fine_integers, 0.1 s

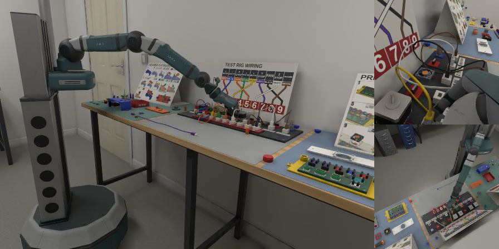R 785 -375 40, 50 24 -83, 39 -92 -4, 1, tips 18 37 123, 16 61 126, 6 45 62. Base. Camera 167 -1319 297, 35 90 -27, 93 -36 3
78549,-37525,4047,-28187,-5499,-8435,71,1843,3699,12316,1555,6051,12619,649,4488,6243,0,0,0

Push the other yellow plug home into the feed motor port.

78525,-37065,2330,-28148,-5431,-8163,0,2004,6971,10661,2356,2251,10578,646,4489,6231,-1,0,3
